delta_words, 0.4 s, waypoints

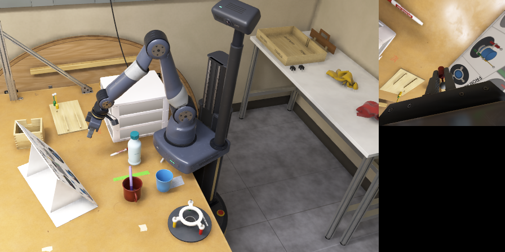R -354 1241 1418, -36 93 1, 0 1 -100, 15. Base. Camera 1407, 6 63 77, 100 -9 0

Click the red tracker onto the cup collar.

R right 100 up 11 near 104 ccw 15 tipright 1 close 15 B500500500
